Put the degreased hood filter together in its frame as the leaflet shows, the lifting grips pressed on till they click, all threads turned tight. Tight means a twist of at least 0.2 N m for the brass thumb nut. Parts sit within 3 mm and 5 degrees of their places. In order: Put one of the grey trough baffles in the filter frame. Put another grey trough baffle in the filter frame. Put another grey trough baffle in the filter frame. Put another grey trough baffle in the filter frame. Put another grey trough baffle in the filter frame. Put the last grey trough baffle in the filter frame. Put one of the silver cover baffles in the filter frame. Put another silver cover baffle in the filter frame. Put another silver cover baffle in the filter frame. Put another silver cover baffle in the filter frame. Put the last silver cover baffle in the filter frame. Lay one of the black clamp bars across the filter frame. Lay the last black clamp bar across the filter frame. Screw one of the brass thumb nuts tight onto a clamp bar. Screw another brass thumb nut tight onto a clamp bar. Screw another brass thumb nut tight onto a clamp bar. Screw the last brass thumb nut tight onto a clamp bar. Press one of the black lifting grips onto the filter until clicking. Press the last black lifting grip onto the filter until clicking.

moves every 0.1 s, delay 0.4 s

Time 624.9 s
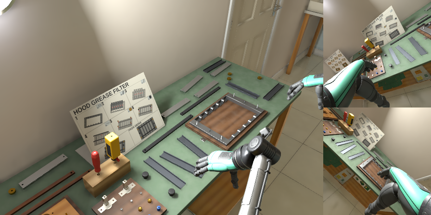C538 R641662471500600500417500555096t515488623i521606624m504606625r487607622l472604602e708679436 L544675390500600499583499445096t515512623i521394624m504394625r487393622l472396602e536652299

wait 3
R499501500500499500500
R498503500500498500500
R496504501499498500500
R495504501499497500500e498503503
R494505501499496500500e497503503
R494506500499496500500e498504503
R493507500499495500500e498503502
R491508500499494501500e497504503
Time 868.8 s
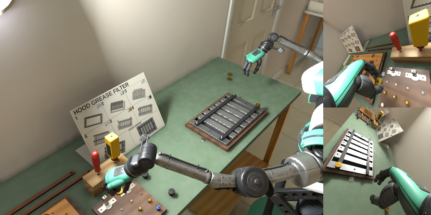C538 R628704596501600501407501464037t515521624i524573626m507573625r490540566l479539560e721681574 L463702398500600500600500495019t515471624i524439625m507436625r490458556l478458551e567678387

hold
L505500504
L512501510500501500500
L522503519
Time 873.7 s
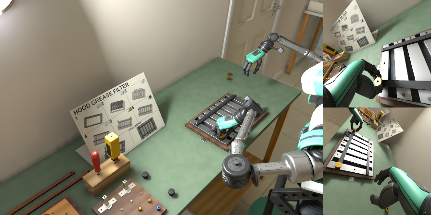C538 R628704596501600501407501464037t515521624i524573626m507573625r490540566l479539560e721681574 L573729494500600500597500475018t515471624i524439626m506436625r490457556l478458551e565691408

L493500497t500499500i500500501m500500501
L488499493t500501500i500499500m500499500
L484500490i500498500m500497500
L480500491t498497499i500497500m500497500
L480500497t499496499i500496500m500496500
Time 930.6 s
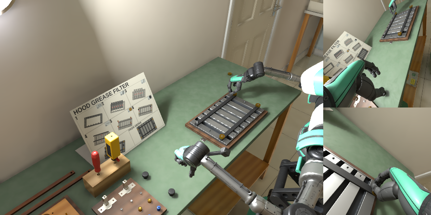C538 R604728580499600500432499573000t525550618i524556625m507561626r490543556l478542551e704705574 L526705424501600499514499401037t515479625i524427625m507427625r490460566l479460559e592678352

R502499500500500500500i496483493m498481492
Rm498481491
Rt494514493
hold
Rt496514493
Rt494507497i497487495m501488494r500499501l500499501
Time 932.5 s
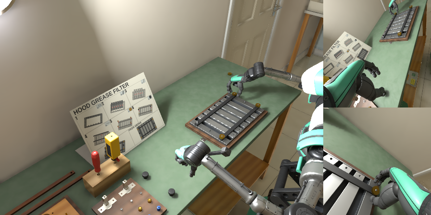C538 R604728581499600501433499574036t514520624i524571625m506571626r490540566l478540559e703706574 L527705424500600499514499401037t515479625i524427625m507427625r490460566l479460559e592678352

R503501500499495498500
R506502501499488498500
R506501502499477499500
R505500502500467500500
R503499501500460500500
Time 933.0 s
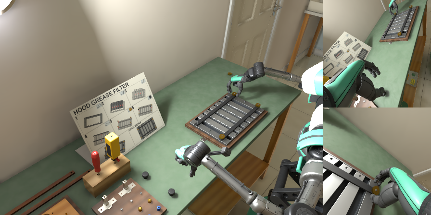C538 R604728580499600501433499574033t515523624i524571625m506571626r490540566l478539560e703706574 L527705424500600499514499401037t515479625i524427625m507427625r490460566l479460559e592678352

R501500501500457501500
R500500501499460501500
R500501501499467501500
R500501500500476501500
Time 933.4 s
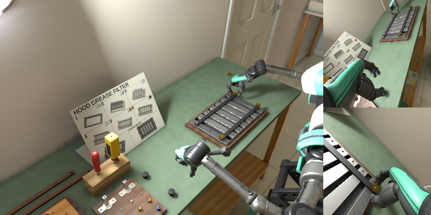C538 R606729581502600500414502551033t515523624i524571625m506571626r490540566l478539560e710701574 L527705424500600499514499401037t515479625i524427625m507427625r490460566l479460559e592678352

R500501500500486500500
R500501500500494500500
hold
hold
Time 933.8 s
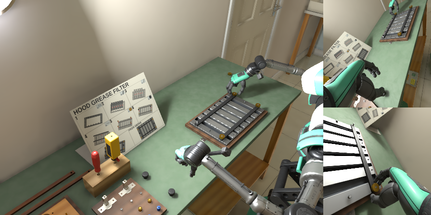C538 R607729581501600501400501499033t515523624i524571625m506571626r490540566l478539560e712699574 L527705424500600499514499401037t515479625i524427625m507427625r490460566l479460559e592678352

R499500500499499500500
R497499500
hold
hold
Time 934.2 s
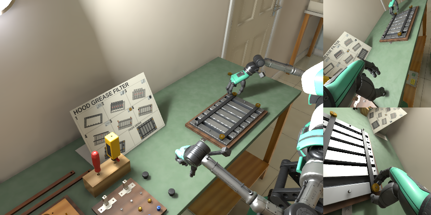C538 R607729581501600501401501486033t515523624i524570625m506571626r490540566l478539560e710700574 L527705424500600499514499401037t515479625i524427625m507427625r490460566l479460559e592678352

hold
Rt500502500i500498500m500497500
Rt500504500i500496500m500494500
Rt500504500i500496500
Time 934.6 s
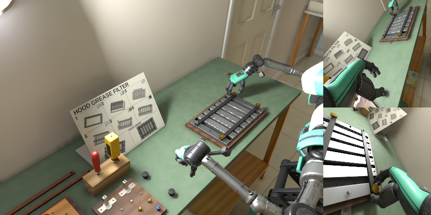C538 R606729581501600500401501485033t515523624i524570625m506571626r490540566l478539560e709701574 L527705424500600499514499401037t515479625i524427625m507427625r490460566l479460559e592678352

Rt500504500i500496500m500494500
Rt500504500i500496500m500494500
Rt500501500i500496500m500494499
Rt500499500i500498500m500500499
Rt501512497i499496499m500493497r500500499l501500499
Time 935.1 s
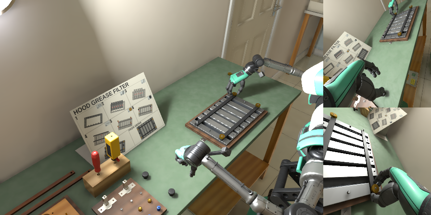C538 R606729581501600500401501485026t515526624i524567625m506566626r490540566l478539560e709701574 L527705424500600499514499401037t515479625i524427625m507427625r490460566l479460559e592678352

Rt502524492i498491497m499488495r500500497l501500497
Rt503532488i498486495m499484493
Rt503530488r500500497l501500497
R500499500500500501500i498486495m500484493r500500497l501501497
R500499500500502501500r500500497
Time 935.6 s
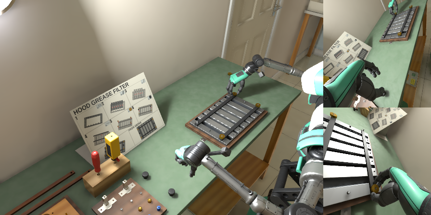C538 R606729581501600500401501485020t515528624i523563625m506563626r490540566l479539559e709701574 L527705424500600499514499401037t515479625i524427625m507427625r490460566l479460559e592678352

R500499500500512501500r500500497l500500498
R500499499500524500500t505529489r500500497l500500498
R500499499500532500500
R499499499500534500500t507530488m498482491r500501498l500501498
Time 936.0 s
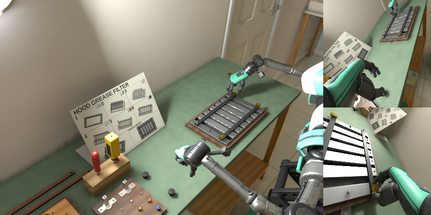C538 R606729581500600500401500485018t514530624i524563625m507562626r490540561l479540555e710701574 L527705424500600499514499401037t515479625i524427625m507427625r490460566l479460559e592678352

R499499500500533500500t507526490i498490496m498483492
R499499501500532500500t508528489i498490496m498481491l500501499
R500499501500528500500t510530488r499501499l500501499
R500499500500523500500t511530488
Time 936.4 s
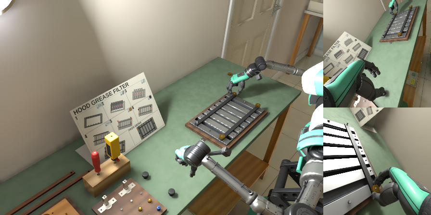C538 R606729581500600500402500518018t512530624i524561625m507564626r491540558l479540553e712698574 L527705423500600499514499401037t515479625i524427625m507427625r490460566l479460559e592678352

R500499501500517500500t513529488r500501499
R500499501500512500500
R500499501500507499500
Rt515530488i497490496m499481491r499502499
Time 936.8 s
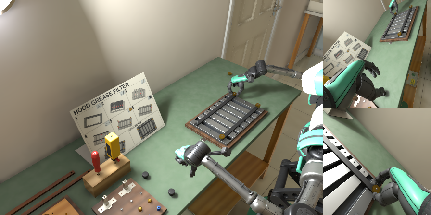C538 R605729580499600500417499556016t509530623i524560624m506563626r490541557l478541551e710701574 L527705424500600499514499401037t515479625i524427625m507427625r490460566l479460559e592678352

hold
hold
R500500500500500500500t516530487
hold
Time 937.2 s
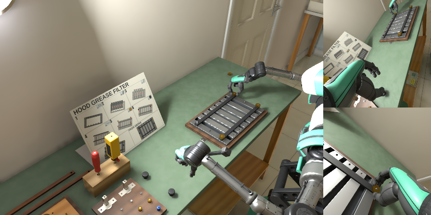C538 R605729580500600500426500567016t509530623i524560624m506563626r490542556l478541551e706704574 L527705424500600499514499401037t515479625i524427625m507427625r490460566l479460559e592678352

hold
hold
R500500500500500500500
hold
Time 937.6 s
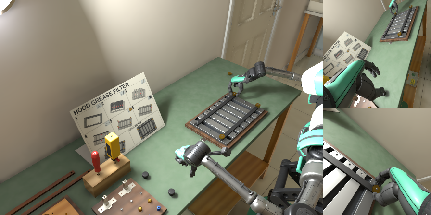C538 R605729580499600500426499567017t511530624i524560624m505563626r490543556l478541551e706704574 L527705424500600499514499401037t515479625i524427625m507427625r490460566l479460559e592678352

hold
hold
Rt511522493i498492498m500486494
Rt503507499i499498500m500496499
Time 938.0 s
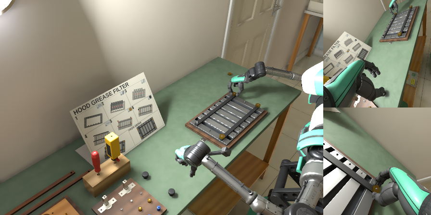C538 R605729580499600500425499566017t512530624i524560624m505563626r490543556l478541551e706704574 L527705424500600499514499401037t515479625i524427625m507427625r490460566l479460559e592678352

Rt500499500i500501500m500501500
R500500500t500499500m500501500
Rt501499500i500502500m500501500
Rt501499500i500502500m500502500
Rt502495499i500507500m500506499r500499502l500499502
Rt503494500i500509500r500498504l500499503
Rt503497500i500506500m501503499r501497505
Ri500502501r500499506l501499505
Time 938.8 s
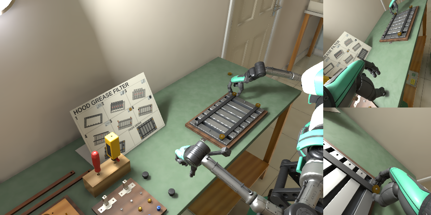C538 R605729580499600500425499567022t511527624i524562625m505565626r490543556l478541551e706704574 L527705424500600499514499401037t515479625i524427625m507427625r490460566l479460559e592678352

Rl500500503
Rr500501503l500500503
Rr500500502
Rr500500502l500500502
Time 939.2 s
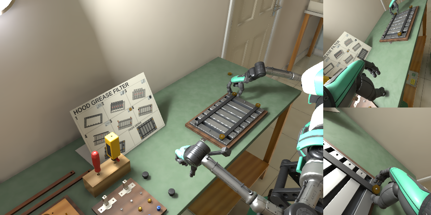C538 R605729580500600500426499567034t514522624i524571625m505571625r490541560l478540553e706704574 L527705424500600499514499401037t515479625i524427625m507427625r490460566l479460559e592678352

hold
Rt500499501i500501500m500501500l501500501
R500499500t500498501i500503500m500502500l501499501
R500497501500501500500i500502500m500502500
R501492502
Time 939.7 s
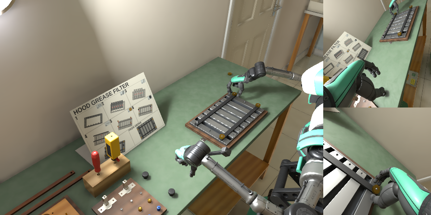C538 R605729580500600500426500567033t515523624i524570626m506571625r490541566l478540559e706704574 L527705424500600499514499401037t515479625i524427625m507427625r490460566l479460559e592678352

R501487502500501500500
R502483513
R503482529
R506485548500501500500
R508491560
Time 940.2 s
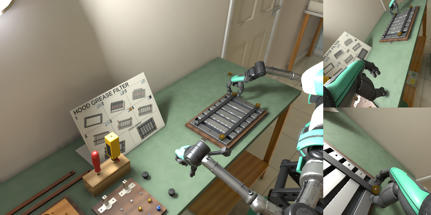C538 R605728581500600500426500567037t514521625i524573626m506573625r490541566l479539560e706704574 L527705424500600499514499401037t515479625i524427625m507427625r490460566l479460559e592678352

R510496566500501500500
R510498567501501500500
R509499568501502500500
R509500568
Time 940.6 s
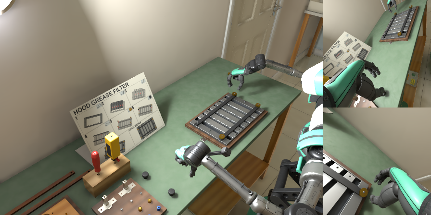C538 R606721591500600500427500568037t514521625i524573626m506573625r490541566l479539560e706701575 L527705424500600499514499401037t515479625i524427625m507427625r490460566l479460559e592678352

R509502567501501500500
R509505567501501500500
R508513559
R507522548502501500500
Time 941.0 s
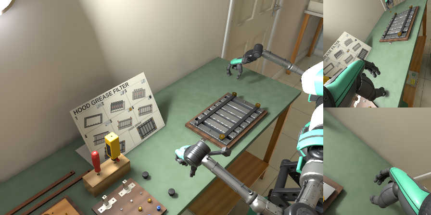C538 R610720618500600499428500569037t514521625i524573626m506573625r490541566l479539560e704700575 L527705424500600499514499401037t515479625i524427625m507427625r490460566l479460559e592678352

R505525530
R502522513
R500514503
hold
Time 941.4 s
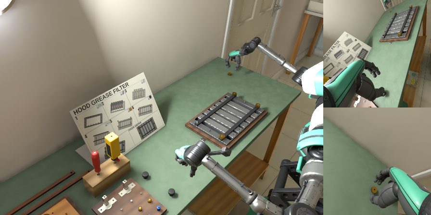C538 R613722644500600498428501570037t514521625i524573626m506573625r490541566l479539560e692699576 L527705424500600499514499401037t515479625i524427625m507427625r490460566l479460559e592678352

hold
hold
Rt500501500m500499500
R500501499t500499500i500501500m500501500
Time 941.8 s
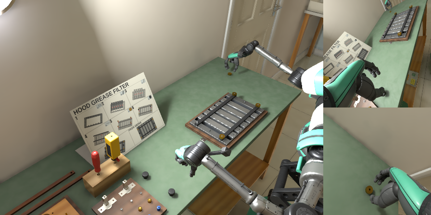C538 R614731652500600500429500570037t515521625i524573626m506573625r490541566l479539560e689701576 L527705424500600499514499401037t515479625i524427625m507427625r490460566l479460559e592678352

R499503499
R499504498
R498504498
R499504498
R499505498
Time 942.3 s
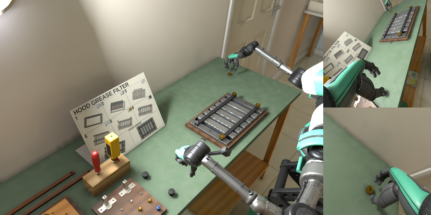C538 R614731652500600500429500570037t515521625i524573626m506573625r490541566l479539560e689701576 L527705424500600499514499401037t515479625i524427625m507427625r490460566l479460559e592678352

R499505499
R499505500
R500505500
R501506500
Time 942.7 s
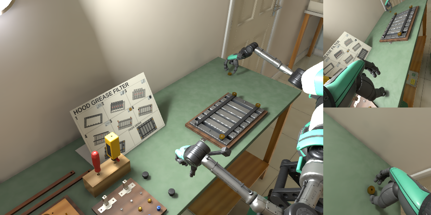C538 R614733651500600500429500570039t514520625i524574626m506574625r490541566l479539560e689702576 L527705424500600499514499401037t515479625i524427625m507427625r490460566l479460559e592678352

R501506500
R500506500
R500506499
R500506499
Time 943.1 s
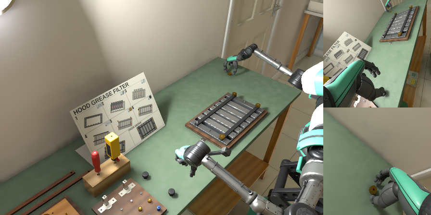C538 R613735651500600500429500570039t514520625i524574626m506574625r490541566l479539560e689702575 L527705424500600499514499401037t515479625i524427625m507427625r490460566l479460559e592678352

R501505500
R500500500
Rt501500500
hold
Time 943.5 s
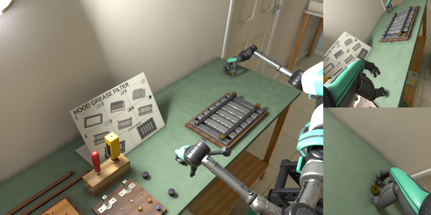C538 R613738651500600500429500570039t514520625i524574626m506574625r490541566l479539560e689703575 L527705424500600499514499401037t515479625i524427625m507427625r490460566l479460559e592678352

hold
hold
Rt500500499
Rt500504500i500496500m500497500
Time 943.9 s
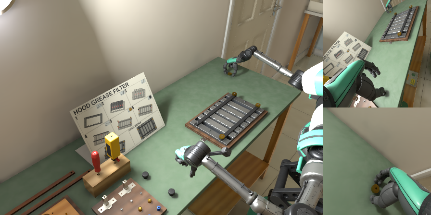C538 R613738651500600500429500570039t515520625i524574626m506574625r490541566l479539560e689704575 L527705424500600499514499401037t515479625i524427625m507427625r490460566l479460559e592678352

Rt500505500i500494500m500495500
R501500500i500494500m500495500
Rt500505500i500494500m500495500
Rt500505500i500494500m500495500
Rt500505500i500493500m500495500
Rt500505500i500493500m500495500
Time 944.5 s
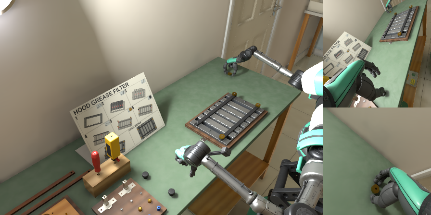C538 R613738651500600500429500570033t515523625i524571626m506571625r490541566l479539560e689704575 L527705424500600499514499401037t515479625i524427625m507427625r490460566l479460559e592678352

R500500500t500501500i499497499m500499500
Rt500505498i499497498m500498499
Rt501510497i499495498m500497498r500500497l500500498
Rt501511497m500496498l501500497
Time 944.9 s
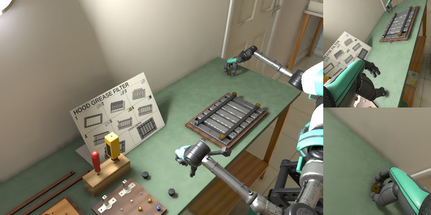C538 R613738651500600500429500570022t515528625i524564626m506565625r490541566l479539560e690704575 L527705424500600499514499401037t515479625i524427625m507427625r490460566l479460559e592678352

Rt501508498m500497499r500500497
R500498500r500500497l501501497
R500492500
R499483499r500500497l500500498
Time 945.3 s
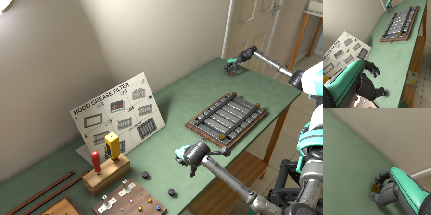C538 R613738651500600500429500570020t515528624i524562625m506564625r490541565l479539559e690704575 L527705424500600499514499401037t515479625i524427625m507427625r490460566l479460559e592678352

R497470495500498500500r500500497l500500498
R493462487500494499500
R484463470500487500500
R476472454499480500500r500501498l500501498
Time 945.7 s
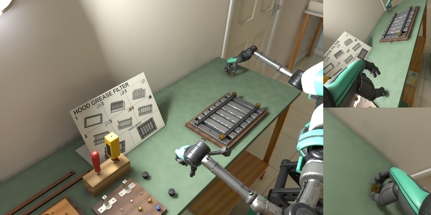C538 R613738651500600500429500570020t515529624i524562626m506564625r490541561l479540555e689703575 L527705424500600499514499401037t515479625i524427625m507427625r490460566l479460559e592678352

R471484444499476500500
R470492442499475500500t501510497m500496498
R469499440499474500500t501511497i498494498m500495498r499501499l500501499
R469501440499474500500
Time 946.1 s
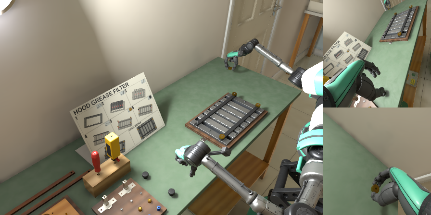C538 R610724645500600501423500564020t515529624i524562626m506564625r490540559l479540553e689700576 L527705424500600499514499401037t515479625i524427625m507427625r490460566l479460559e592678352

R469501440499474500500r500501499
R469501439499474500500r500501499e482505497
R468500440499474500500
R469500440499474500500
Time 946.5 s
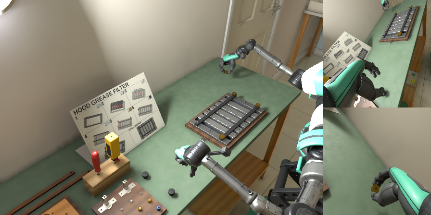C538 R599720622500600501406500534019t515529624i524562626m506564625r490542557l478541551e689703575 L527705424500600499514499401037t515479625i524427625m507427625r490460566l479460559e592678352

R469500440499474500500
R469499440499474500500
R469499441499474500500
R470500441499475500500
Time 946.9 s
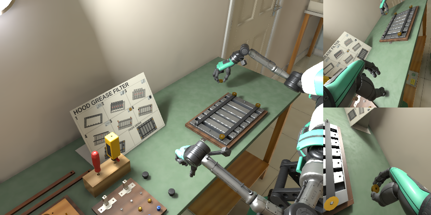C538 R587720598500600501400500499019t515529624i524562626m506564625r490543556l478542551e682705574 L527705424500600499514499401037t515479625i524427625m507427625r490460566l479460559e592678352

R470500441500475500500
R470500440500475500500
R470499441500474500500
R470499441499475501500
